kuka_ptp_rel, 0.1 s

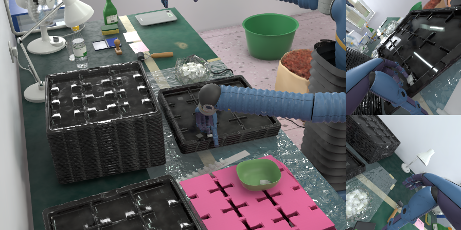R joints 98 56 -56 104 -109 96 -139, 750 -361 1123, 0 0 -100, 100 0 0, 116, tips 15 -27 139, 23 111 142, 6 111 142, -11 112 137. L joints 98 43 -88 76 118 -75 -64, 857 266 842, 0 8 -100, 5 100 8, 61, tips 21 28 139, 23 -72 142, 5 -24 101, -8 -21 90. Torso joints 230. Camera 1357 1659 1919, -21 -81 -55, -95 29 -6

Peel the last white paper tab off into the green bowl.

L: PTP_REL {A1 -0.01, A2 0.07, A3 0.05, A4 -0.03, A5 0.01, A6 -0.08, A7 -0.07}
L: GRIP(61.2)
